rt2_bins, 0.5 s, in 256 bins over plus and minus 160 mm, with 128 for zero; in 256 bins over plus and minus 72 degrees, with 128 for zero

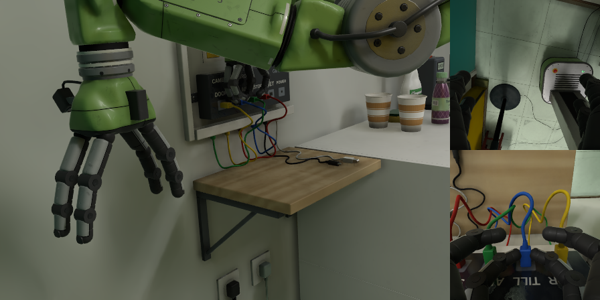R 605 -229 190, 0 0 -100, 18 98 0, 38, tips 18 -27 131, 18 27 131, -18 13 144, -18 -12 144. L 381 405 167, 0 0 -100, 0 -100 0, 126, tips 18 74 147, 18 -74 147, -18 -74 147, -18 74 147. Base. Camera -24 765 353, 56 -79 -24, -82 -56 -7

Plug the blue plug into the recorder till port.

0 128 128 128 128 128 128 179 128 128 128 128 128 128 128 152 133 128 104 133 128 128 128 128 128 128 0 128 128 128 128 128 128 128 128 128 128 128 128 128 128 128
